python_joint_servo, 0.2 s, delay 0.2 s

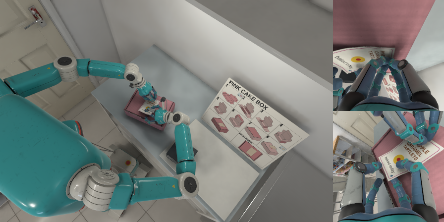R joints 31 52 -40 96 113 -62 105, 420 -169 948, -6 84 -54, 9 -53 -84, 25, tips 0 -27 123, 29 0 123, 0 11 122, -28 0 123. L joints 78 5 -74 51 -90 55 107, 510 -133 938, 6 -48 -87, 64 69 -34, 0, tips 0 4 124, 6 0 124, 0 -6 123, -7 0 124. Torso joints 522. Base. Camera 115 -464 1886, 36 22 -91, 53 -85 0
right.servo_j([0.547, 0.911, -0.692, 1.674, 1.971, -1.080, 1.833])
right.gripper.move(0.025)
right.move_thumb(0.000, -0.027, 0.123)
right.move_index(0.029, 0.000, 0.123)
right.move_middle(0.000, 0.011, 0.122)
right.move_ring(-0.028, 0.000, 0.123)
left.servo_j([1.364, 0.081, -1.294, 0.892, -1.566, 0.958, 1.868])
left.gripper.move(0.000)
left.move_thumb(0.000, 0.004, 0.124)
left.move_index(0.006, 0.000, 0.124)
left.move_middle(0.000, -0.006, 0.123)
left.move_ring(-0.007, 0.000, 0.124)
torso.move(0.522)
base.move(0.000, 0.000, 0.000)

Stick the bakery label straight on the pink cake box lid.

right.servo_j([0.534, 0.926, -0.684, 1.696, 1.976, -1.078, 1.837])
right.gripper.move(0.029)
right.move_index(0.029, 0.000, 0.124)
right.move_middle(0.000, 0.015, 0.122)
right.move_ring(-0.029, 0.000, 0.124)
left.servo_j([1.354, 0.064, -1.299, 0.861, -1.565, 0.956, 1.851])
left.move_thumb(0.000, -0.012, 0.114)
left.move_index(-0.018, 0.000, 0.108)
left.move_middle(0.000, 0.014, 0.110)
left.move_ring(0.014, 0.000, 0.109)
